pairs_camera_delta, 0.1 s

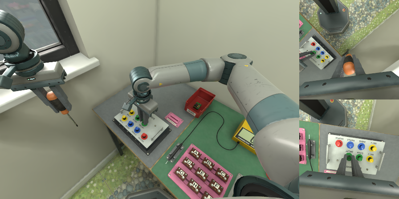R -28 102 646, 0 66 76, -72 -52 46, 18. L -308 28 470, 0 65 76, -97 18 -15, 29. Base. Head -12 49. Camera 629, 0 -66 -75

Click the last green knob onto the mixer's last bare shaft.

R: position x=+1 y=+3 z=+2 rotation rx=+0.1 ry=-0.1 rz=+0.0 grip=-18 | L: position x=+0 y=+0 z=+0 grip=-29 | base forward=+0 left=+0 turn_left=+0.0 | head pan=+0.1 tilt=+0.0
